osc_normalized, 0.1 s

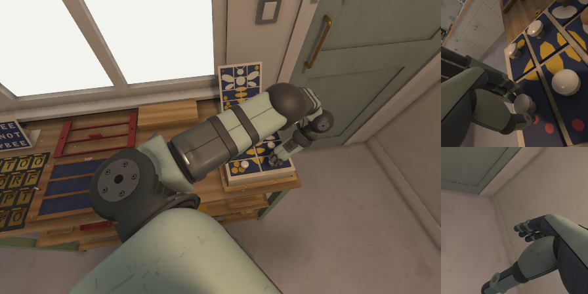R 429 -359 358, 0 0 -100, 100 0 0, 81, tips 13 -10 103, 18 89 104, 3 90 105, -11 90 102. L 473 140 101, 0 -1 -100, 97 -26 0, 26, tips 15 -19 104, 20 -58 106, 5 -57 105, -9 -36 47. Base. Head 47 58. Camera 101 48 713, 36 38 -85, 73 -69 0

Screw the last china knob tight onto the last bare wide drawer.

[0.001, 0.002, 0.000, 0.000, 0.000, 0.000, -1.00, 0.000, 0.000, 0.000, 0.000, 0.000, 0.000, 0.000, 0.000, 0.000, 0.000, 0.000, 0.000, 0.002, 0.000, -0.002, 0.007, -0.001, 0.320, 0.20, 0.000, 0.028, 0.000, -0.001, -0.028, 0.000, 0.000, -0.025, 0.000, 0.000, 0.000, 0.000, 0.000, 0.000, 0.000, 0.000, 0.000]
